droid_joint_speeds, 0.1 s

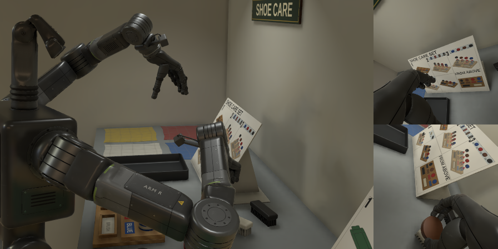R joints 60 56 -45 118 64 -77 24, 483 -218 100, 0 0 -100, 89 45 0, 41, tips 15 18 124, 25 74 125, 5 75 125, -10 42 56, -22 42 51. L joints 123 18 -76 92 81 -101 72, 481 12 353, 0 0 -100, -100 0 0, 96, tips 15 12 123, 21 -106 124, 4 -106 125, -13 -107 122, -28 -104 102. Torso joints 233. Base. Camera -312 -1056 602, 61 75 -25, 78 -63 0

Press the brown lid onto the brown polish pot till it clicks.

[0.10, -0.33, -0.19, 0.32, -0.27, -0.27, 0.50, 0.72, 0.000, 0.000, 0.000, 0.000, 0.000, 0.000, 0.000, 0.000, 0.000, 0.000, 0.000, 0.000, 0.000, 0.000, 0.000, -0.01, 0.00, 0.00, 0.00, 0.00, 0.00, 0.00, 0.00, 0.000, 0.000, 0.000, 0.000, 0.000, 0.000, 0.000, 0.000, 0.000, 0.000, 0.000, 0.000, 0.000, 0.000, 0.000, 0.002, 0.000, 0.000, 0.00]
